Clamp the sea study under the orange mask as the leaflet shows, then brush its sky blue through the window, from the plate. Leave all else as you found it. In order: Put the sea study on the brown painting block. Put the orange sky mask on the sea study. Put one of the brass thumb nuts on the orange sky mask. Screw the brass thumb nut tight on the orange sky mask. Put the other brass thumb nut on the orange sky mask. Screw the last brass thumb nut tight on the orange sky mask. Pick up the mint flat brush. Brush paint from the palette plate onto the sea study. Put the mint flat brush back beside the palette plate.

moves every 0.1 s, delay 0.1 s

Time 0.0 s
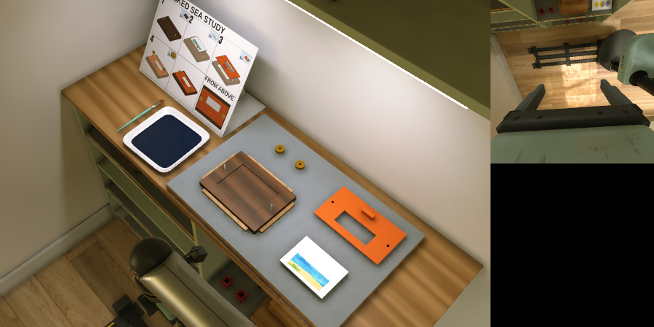C553 R456750345500600500569500428110e518684280

hold
B500502500
B500507500
B500515500
B500523500
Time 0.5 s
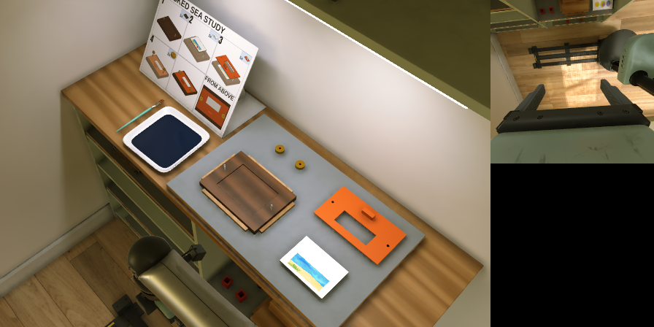C553 R454750347500600500569500428110e516684282

B500530500
B500536500
B500542500
B500548500
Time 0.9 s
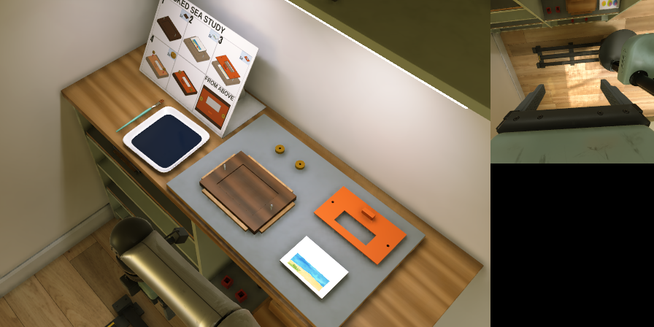C553 R445750357500600500569500428110e509684290

B500554500
B499558500
B499562500
B500565500
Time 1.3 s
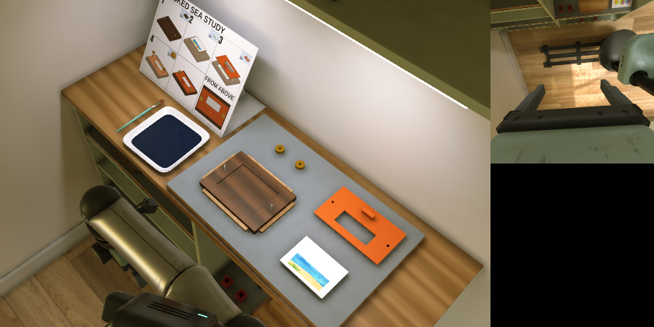C553 R428750374500600500569500428110e493684306

B500568500
B500570500
B500571500
B500571500
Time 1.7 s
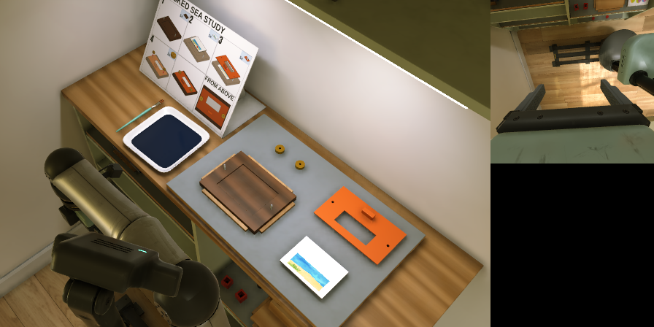C553 R407750396500600500569500428110e472684328

B500570500
B500569500
B500567500
B499564500
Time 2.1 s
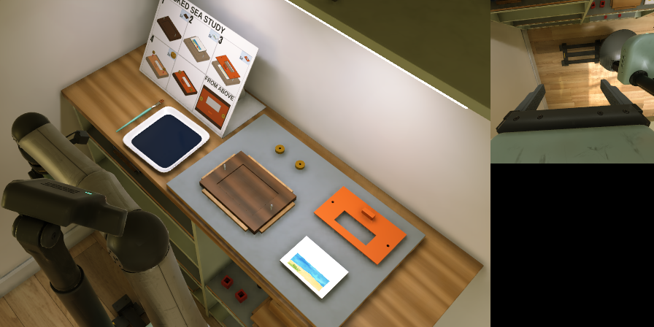C553 R386750419500600500569500428110e451684351

B499560500
B500556500
B500551500
B500546500
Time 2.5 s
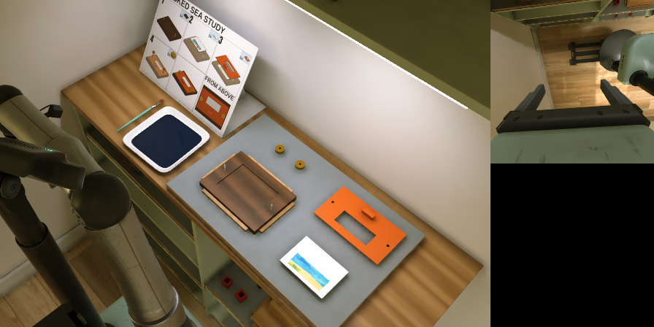C553 R368750437500600500569500428110e432684370

B500540500
B500534500
B500527500
B500520500
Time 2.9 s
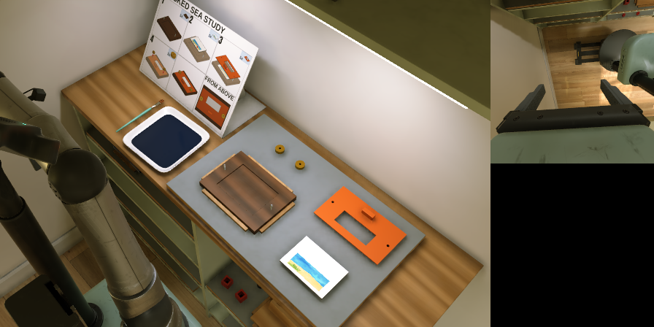C553 R356750449500600500569500428110e420684383

B500513500
hold
hold
hold
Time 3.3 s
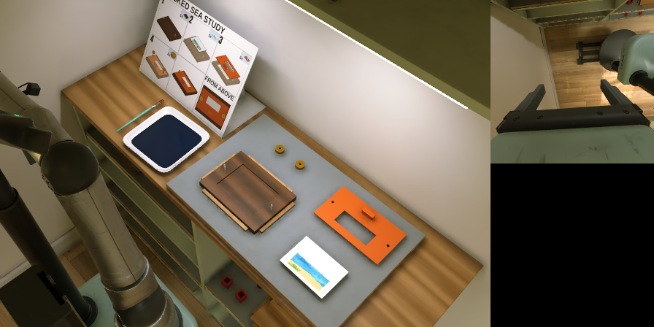C553 R353750453500600500569500428110e415684387

hold
hold
R510500504
R522501510500499500500
R537502517500498500500
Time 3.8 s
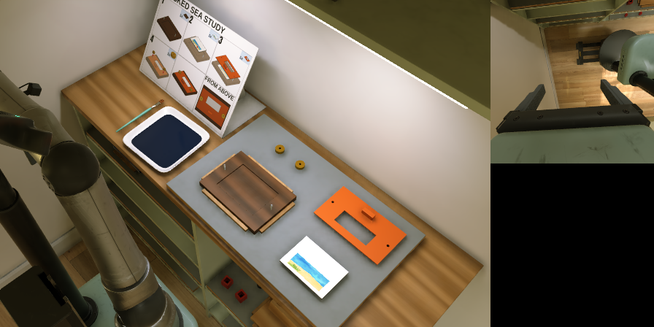C553 R355750453500600500569500428110e416684387

R548503521500497500500
R557503523500497500500
R560503523500496500500
R562503521500496500500
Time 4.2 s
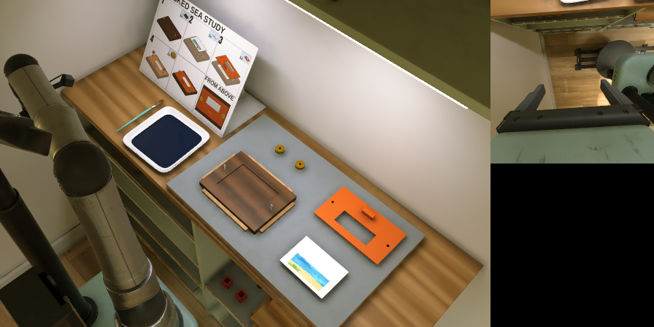C553 R375751462500600500572500431110e422683386

R563503518500497500500
R563503516500497499500
R564503513500496499500
R565503507500497500500
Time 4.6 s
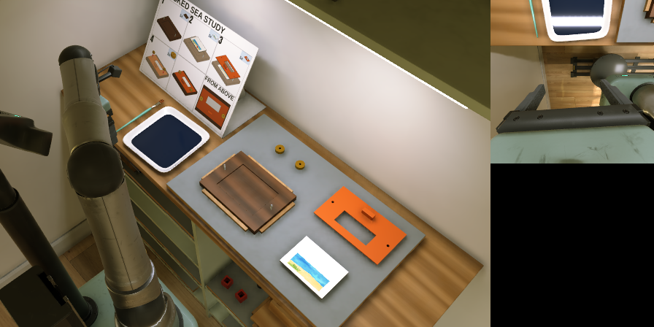C553 R402753470500600500576500435110e428682385

R565503502500497500500
R564503498500496499500
R565503494500496499500
R564504489500497499500
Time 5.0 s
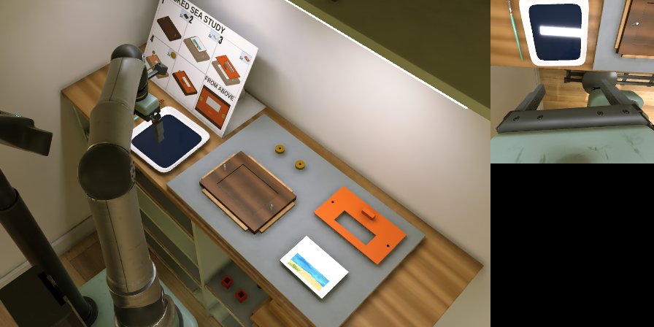C553 R434754472500600500580500440110e435681382

R563504486500497500500
R561503481500497500500
R561503476500497499500
R558503471500497499500
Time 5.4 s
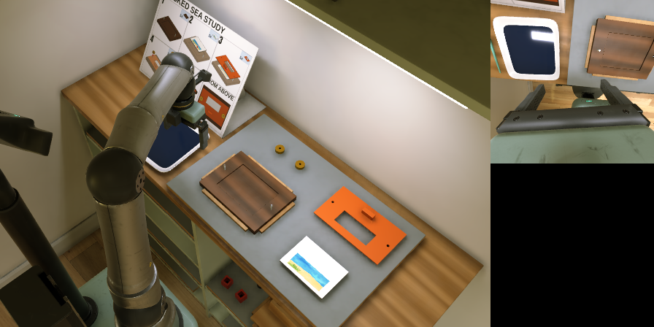C553 R459756466499600500582501443110e438680380

R556504468500497500500
R554504464500496500500
R552503462500496499500
R550503461500497499500
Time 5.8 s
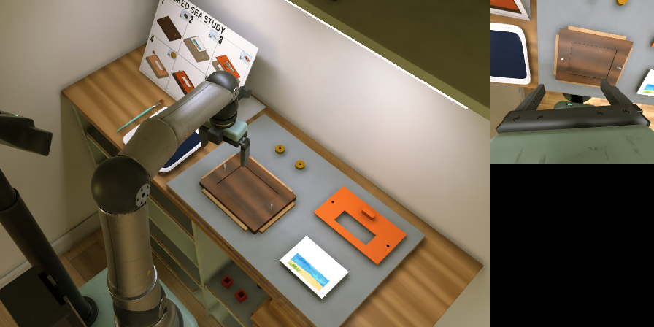C553 R484757452499600500585501448110e441680375

R546503462499497500500
R536503469499498500500
R525502477500498499500
R514501487
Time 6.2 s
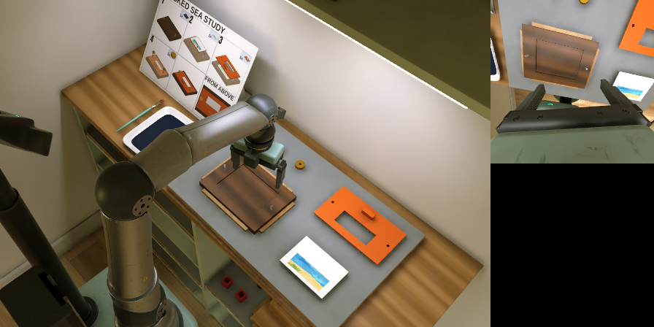C553 R503759436499600500588501452110e443680372

R507500494
hold
hold
hold
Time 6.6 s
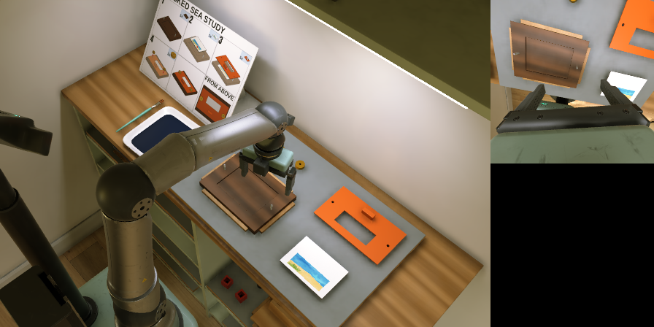C553 R507759433500600500588500453110e444680372

hold
hold
R505503493500494500500
R511507485500487500500
R518511475500479500500
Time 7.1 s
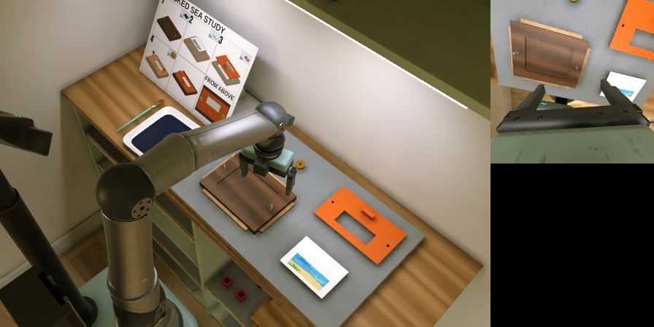C553 R508759432500600500590500456110e444680371

R523515466500471500500
R528517461500466500500
R530518458500463500500
R530518458500462500500
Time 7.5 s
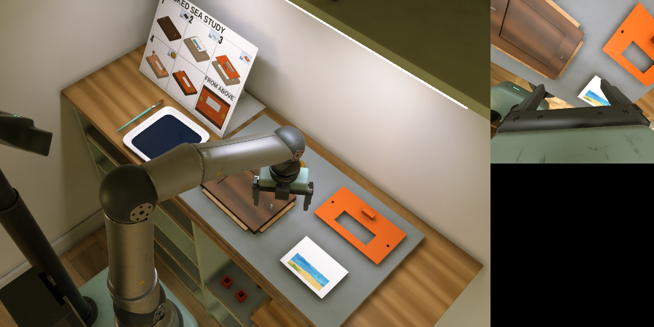C553 R518766418500600500600500495110e446680371

R530518458500463499500
R529518459499464499500e515504511
R526518462499467500500
R518519474500476500500
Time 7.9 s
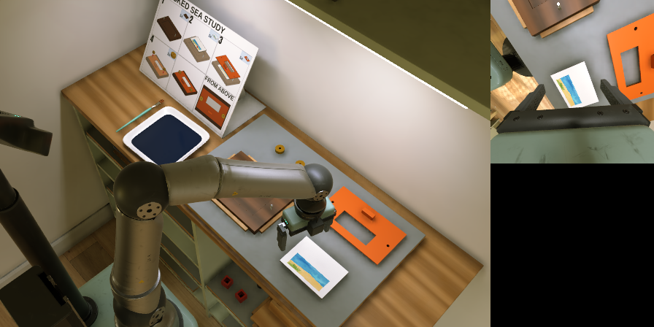C553 R531774399500600500587500549110e451681374

R511518485500487499500
R505513494500494499500
R501507499
R500502500
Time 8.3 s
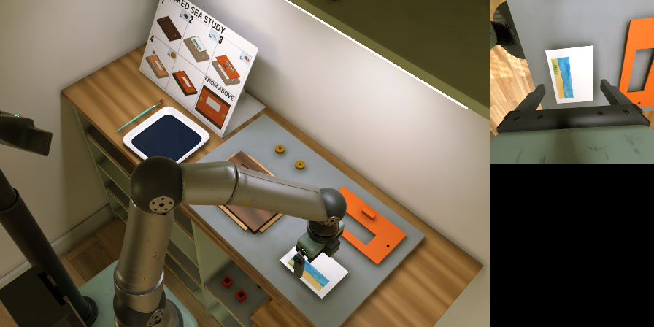C553 R537781392500600500572500569110e457683377

hold
hold
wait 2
R500508500
R500516500
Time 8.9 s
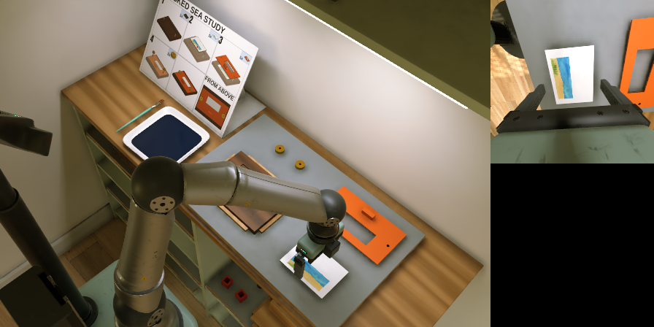C553 R537781392500600500572500569110e457683378

R500519500
R500517500
R501512500
R500506500
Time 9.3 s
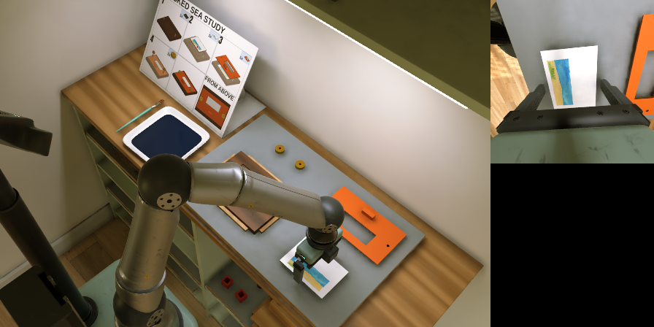C553 R537789392500600500572500569110e460684380

hold
hold
R500500500500500500460
R500500500500500500460
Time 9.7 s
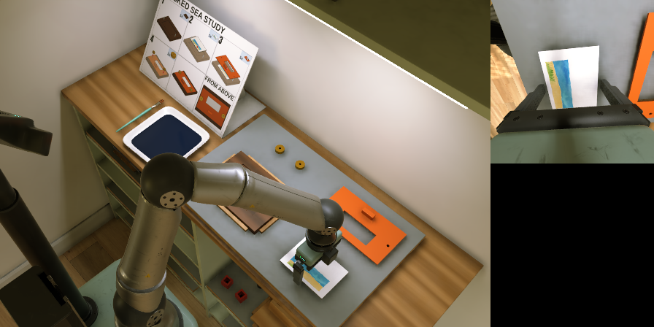C553 R537790392500600500572500569110e461684381

R500500500500500500460
R500500500500500500490
R500500500500500500490
R500500500500500500490
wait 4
R500489500
R499477502
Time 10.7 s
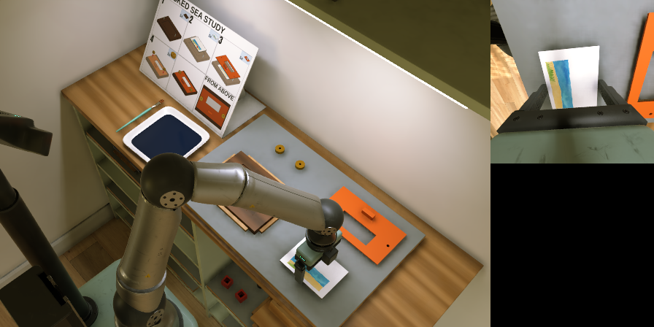C553 R537790392500600500572500569099e461684381

R491471513
R483472526
R474482537
R469494544
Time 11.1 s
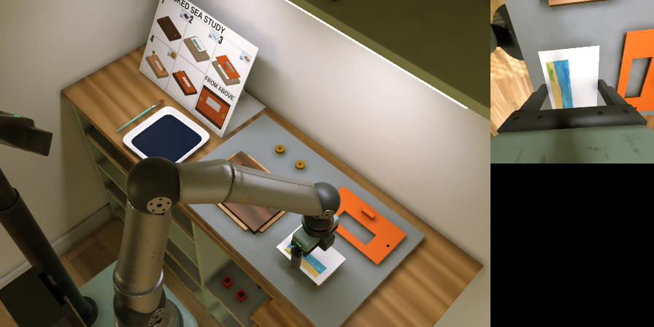C553 R533779397500600500572500569099e454682376

R467500548
R468500548
R467500547
R467500547
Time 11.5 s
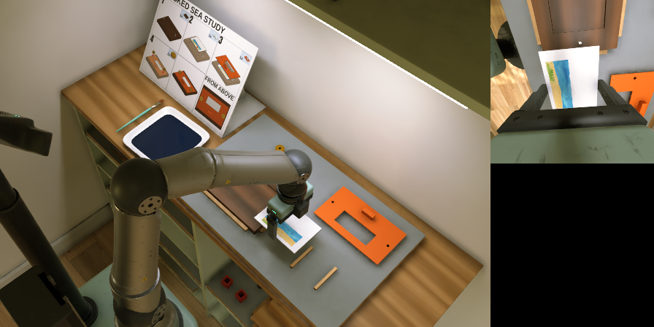C553 R519778417500600500572500569099e449681375

R468500547
R469502545
R474505536
R481508526
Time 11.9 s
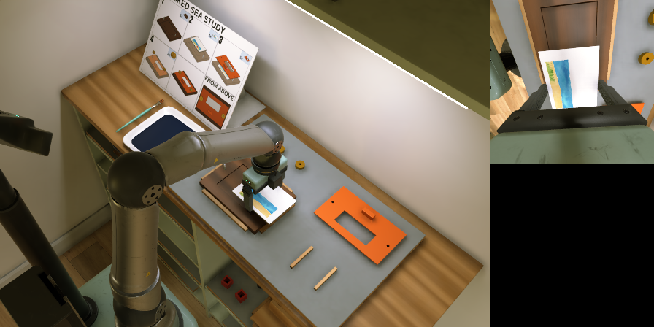C553 R505778438500600500572500569099e447681380

R490507515
R496504507
R499501502
hold
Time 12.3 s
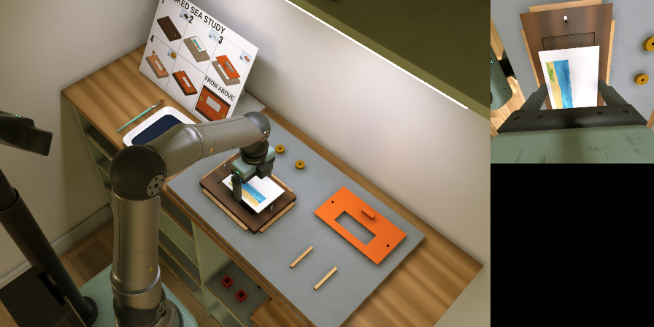C553 R499781445500600500572500569099e447682383

hold
hold
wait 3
R495503506e497501506
R490506510
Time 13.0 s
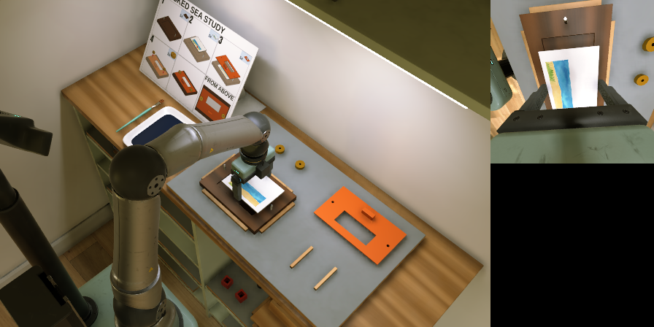C553 R499781446500600500572500569099e446682384

R490512509
R495516504
R498514503
R500509501
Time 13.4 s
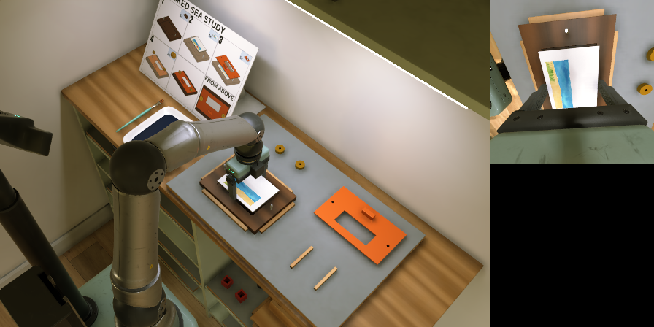C553 R496786449500600500572500569099e446683387

R500506500
R500504500
hold
hold
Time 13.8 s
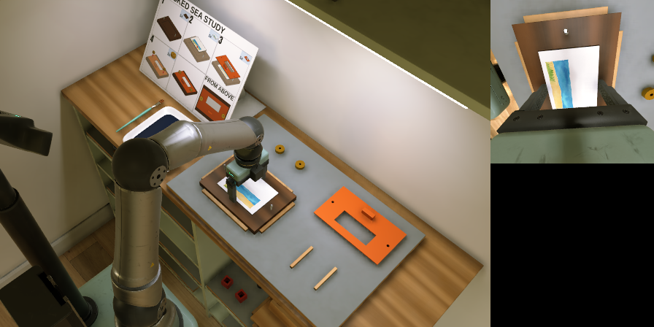C553 R496789449500600500572500569099e447683389

R500500500500500500511
hold
hold
hold
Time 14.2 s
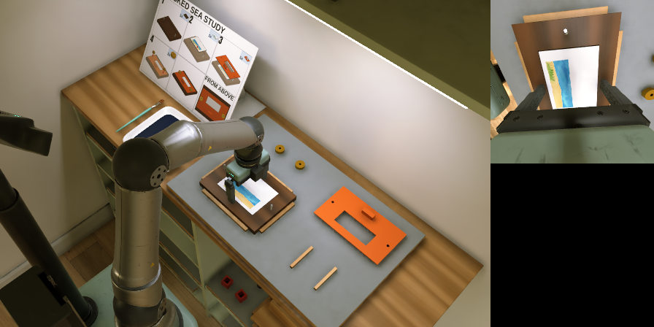C553 R496789449500600500572500569110e447683389

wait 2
R500490500
R502479499500500500460
R512473496500500500460
R525473494500500500460
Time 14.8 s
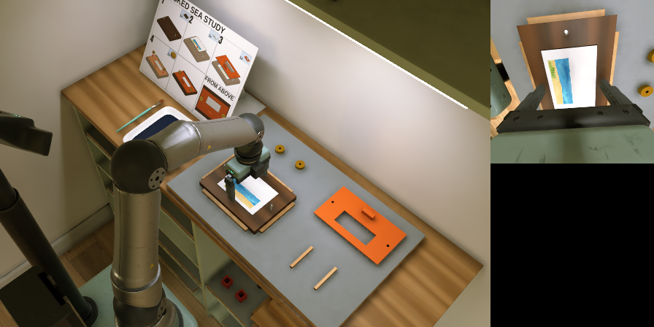C553 R496784449500600500572500569098e446683387

R539482490500500500465
R549493487
R554499486
R553499486
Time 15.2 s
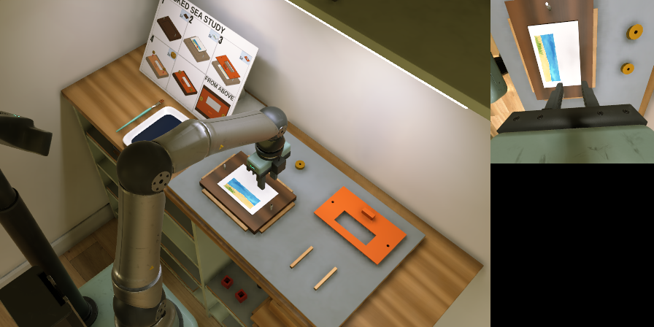C553 R515776444500600500572500569035e453685390

R553499486
R554499486
R553499486e528516517
R552499487
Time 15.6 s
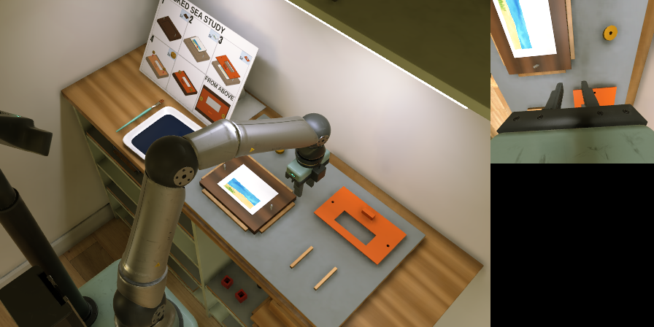C553 R536776439500600500572500569035e462689395

R552499487
R554499486
R553499487
R549501488
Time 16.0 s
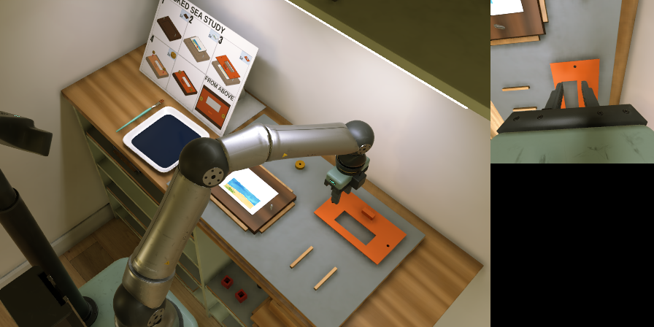C553 R559775433500600500572500569035e477698400

R536507490
R522512494
R510510498
R503506500
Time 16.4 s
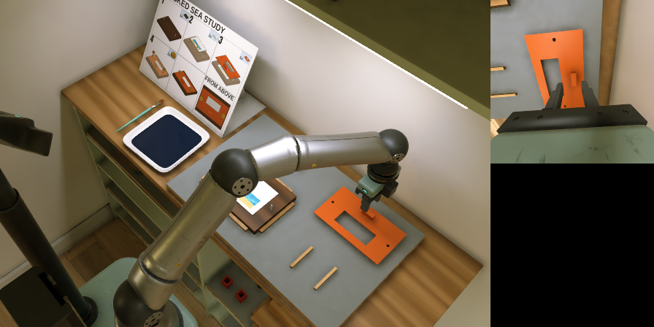C553 R575778429500600500572500569035e490707402

hold
R499501500
hold
hold
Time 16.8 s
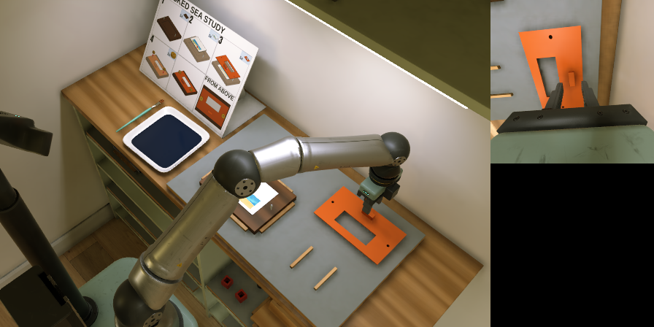C553 R576779429500600500572500569035e491707402

hold
R500509500
R500519500
R499523500
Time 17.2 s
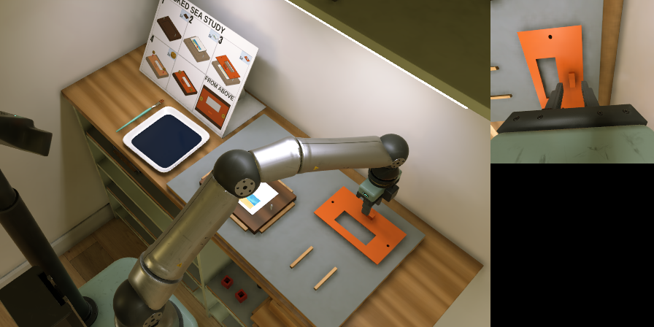C553 R576782429500600500572500569035e491708402

R499520500
R500513500
R500507500
hold
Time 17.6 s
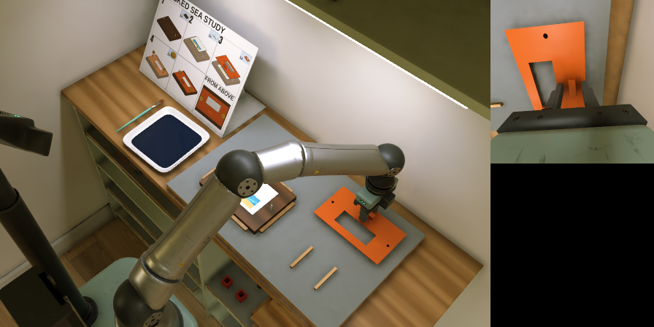C553 R576789429500600500572500569035e492709403

hold
R500499500500500500465
hold
hold
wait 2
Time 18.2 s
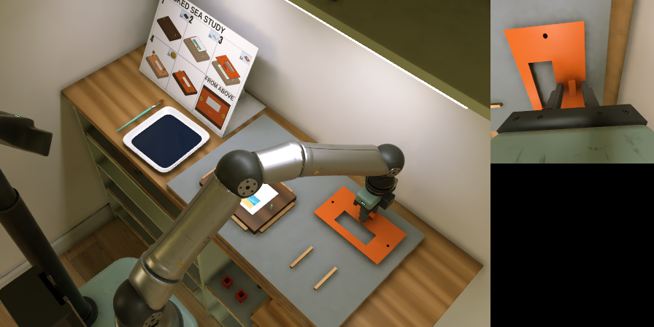C553 R576790429500600500572500569035e492709403

hold
hold
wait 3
R500489500
R499477500500501500500e494495501
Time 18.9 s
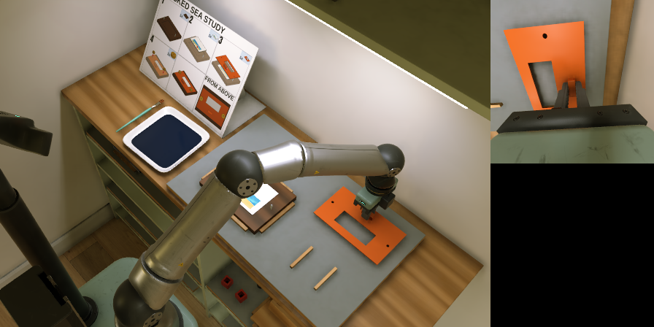C553 R575789429500600500572500569013e492709403

R491466501500509500500
R481464504500520500500
R467475506499535500500
R454491508499547501500
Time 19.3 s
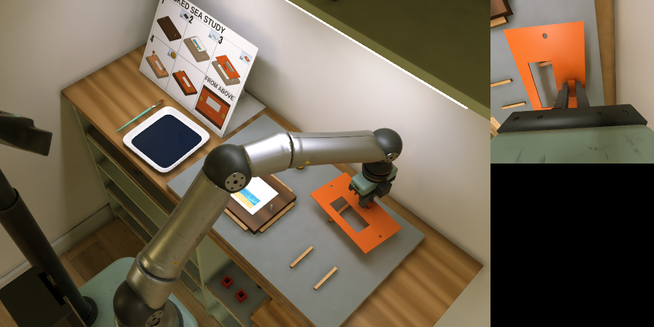C553 R570775430501600500586499551013e486704402

R448499509500553501500
R448500508500554500500e456481502
R449501509500554500500e457484501
R449500509500554501500
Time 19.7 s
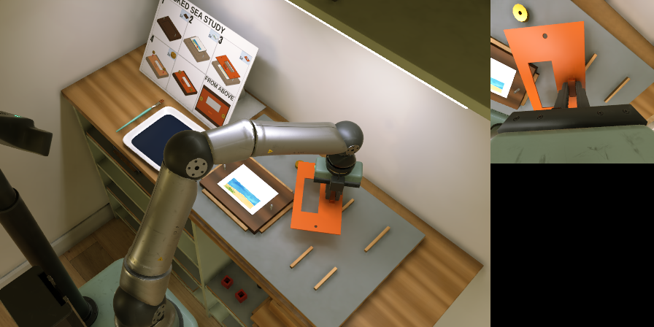C553 R547775434501600500597499474013e467694403

R449499508500554501500
R448500509500555501500
R448500509500555501500e465489488
R449500508500554501500
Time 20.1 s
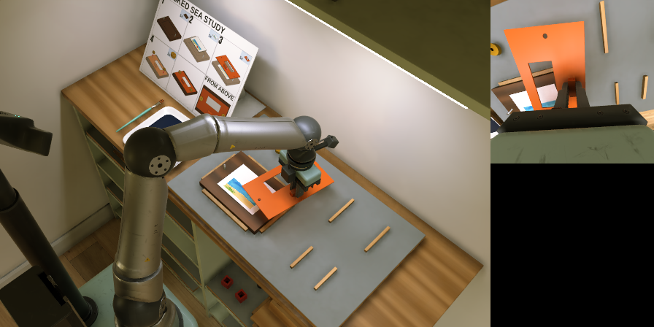C553 R522775438501600500537500407013e446687398

R450500509500553501500
R451500509500552501500
R452501509500551500500e479492479
R454502507500549500500e482494480
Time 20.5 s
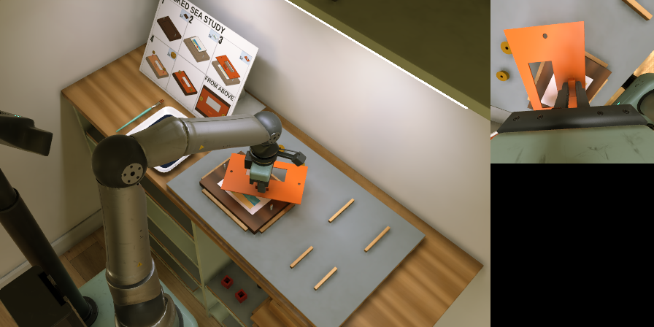C553 R503775441500600500468500405013e437683391

R465508506500537501500e488497488
R479514504500522501500
R491513502500511500500
R497508501
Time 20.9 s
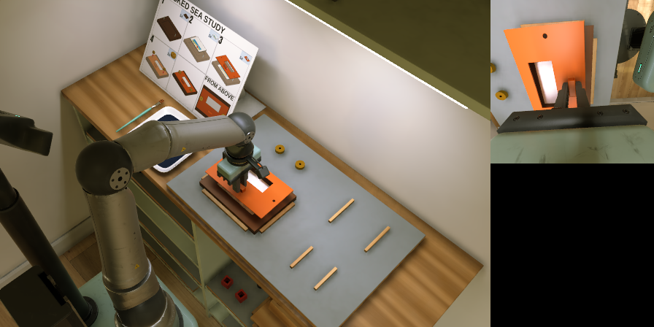C553 R490779443500600500428500430013e431682386

R500503500
hold
hold
hold
hold
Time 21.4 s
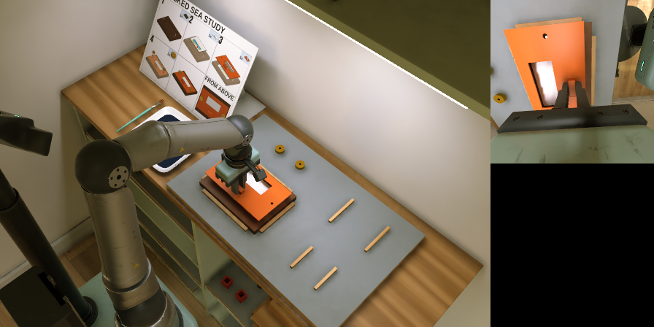C553 R490781443500600500428500431013e431682387

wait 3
R500501500
R500503500
R499504500
R499505500
R500505500
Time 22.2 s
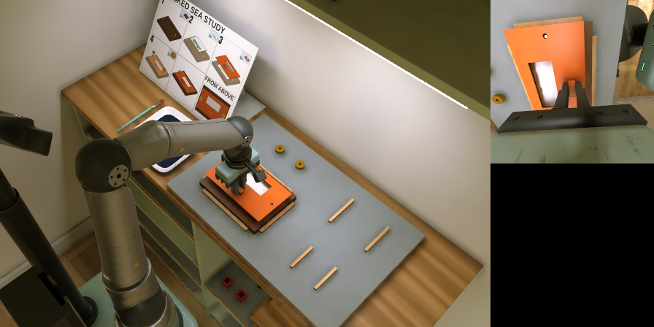C553 R489782443500600500428500431013e431682387

R500505500
R500505500
R500505500
R501505501
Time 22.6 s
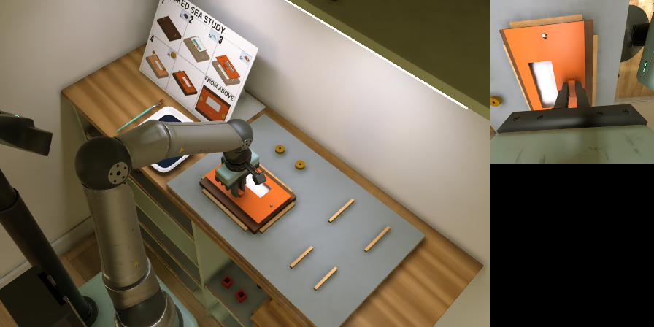C553 R489784443500600500428500431013e430683389

R500505500
R500505500
R500504500
hold
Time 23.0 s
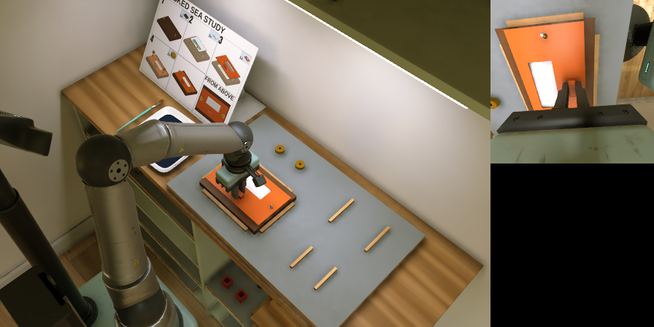C553 R490787443500600500428500431013e430684391

hold
hold
R500500500500500500522
hold
hold
